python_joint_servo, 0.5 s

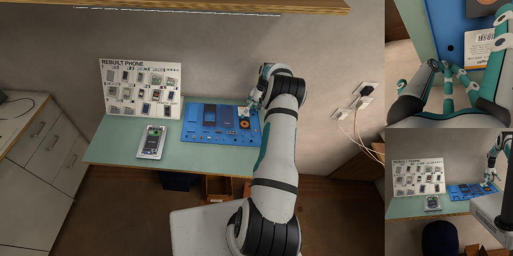R joints 26 67 55 0 59 -40, 696 -309 20, 0 0 -100, 97 24 0, 4, tips 0 -9 147, 107 -35 134, 8 7 147, -7 7 148, -108 -35 133. Torso joints 818. Base. Camera 17 172 817, 60 -10 -80, -17 -99 0
arm.servo_j([0.453, 1.164, 0.952, -0.001, 1.024, -0.693])
arm.gripper.move(0.004)
arm.move_thumb(0.000, -0.009, 0.147)
arm.move_index(0.107, -0.035, 0.134)
arm.move_middle(0.008, 0.007, 0.147)
arm.move_ring(-0.007, 0.007, 0.148)
arm.move_little(-0.108, -0.035, 0.133)
torso.move(0.818)
base.move(0.000, 0.000, 0.000)

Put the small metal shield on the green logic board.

arm.servo_j([0.453, 1.136, 0.960, -0.001, 1.045, -0.693])
arm.gripper.move(0.000)
arm.move_thumb(0.000, -0.005, 0.145)
arm.move_index(0.103, -0.034, 0.137)
arm.move_middle(0.003, 0.005, 0.145)
arm.move_ring(-0.003, 0.004, 0.145)
arm.move_little(-0.108, -0.035, 0.134)
